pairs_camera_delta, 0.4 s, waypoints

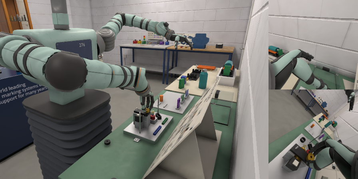R 56 90 769, 0 94 34, 60 -28 75, 18, tips 12 24 104, 21 55 106, 5 55 105. L 291 -244 987, 13 87 -48, -99 7 -13, 81, tips 13 9 104, 18 -86 105, 4 -88 105. Base. Camera 469, -2 -93 -36

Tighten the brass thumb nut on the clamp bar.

R: position x=-2 y=+0 z=+2 rotation rx=+1.1 ry=+42.3 rz=+16.1 grip=-15 thumb thumb_x=+2 thumb_y=+8 thumb_z=-2 index index_x=-1 index_y=-8 index_z=-2 middle middle_x=+0 middle_y=-5 middle_z=-2 | L: position x=+0 y=+0 z=+0 rotation rx=+0.1 ry=+0.0 rz=-0.1 thumb thumb_x=+0 thumb_y=+0 thumb_z=+0 index index_x=+0 index_y=-2 index_z=+0 middle middle_x=+0 middle_y=+0 middle_z=+0 | base forward=+0 left=+0 turn_left=+0.0
